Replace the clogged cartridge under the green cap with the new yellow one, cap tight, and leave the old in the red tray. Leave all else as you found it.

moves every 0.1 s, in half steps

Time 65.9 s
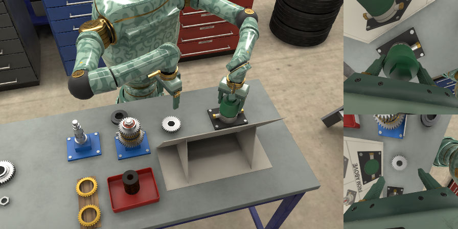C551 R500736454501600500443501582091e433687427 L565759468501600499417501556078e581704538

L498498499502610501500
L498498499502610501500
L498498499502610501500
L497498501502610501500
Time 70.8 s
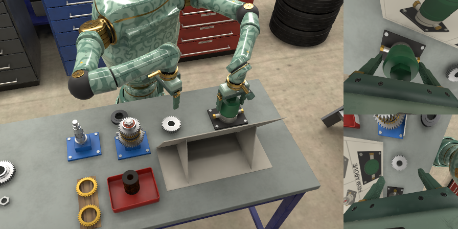C551 R500736454501600500443501582091e433687427 L565760467500600500411500455096e581696537

L500498500500392500500
L499498502501392498500
L499498502501392498500
L500498500498392499500
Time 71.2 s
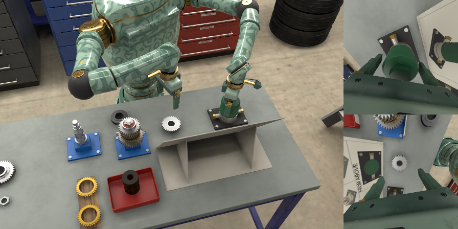C551 R500736454501600500443501582091e433687427 L565760467501600500473501404096e579690536

L500498500498392499500
L499498502500396500500
L499498502500408500500
L500498500500428500500
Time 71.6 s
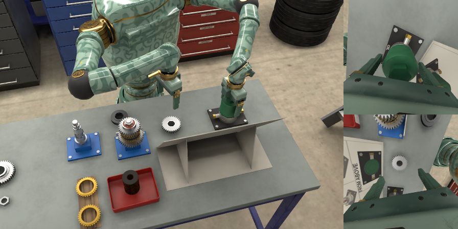C551 R500736454501600500443501582091e433687427 L565760467500600500548500412096e577684535

L500498500500460500500
L499498502500486500500
hold
hold
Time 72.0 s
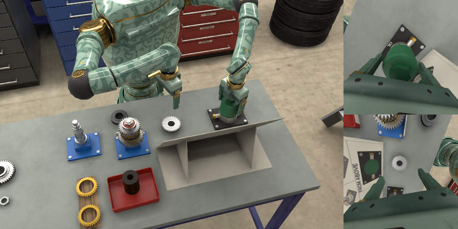C551 R500736454501600500443501582091e433687427 L565760467500600500564500423096e576682535

L500500500500502500460
L500500500500502500460
L499500502500500500460
L503498499498500499490
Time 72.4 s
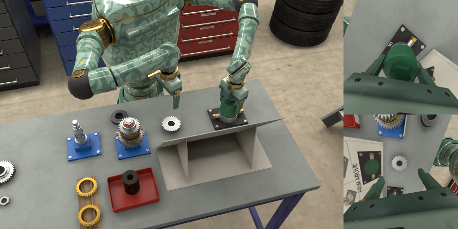C551 R500736454501600500443501582091e433687427 L565760467500600501563501423078e576683535

L503498499498506499490
L501498498498536499490
L501498498498572499500
L501498498498594499500
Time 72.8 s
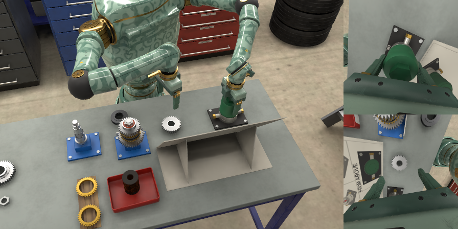C551 R500736454501600500443501582091e433687427 L565760467500600501531501405078e577685535

L501498498499604502500
L500498500499608502500
L500498500499610502500
L500498500499610502500
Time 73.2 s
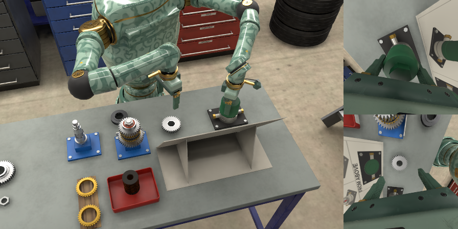C551 R500736454501600500443501582091e433687427 L565760468501600500451501413078e580691536

L500498500499610502500
L500498500501608503500
L500498500501608503500
L498498499501608503500
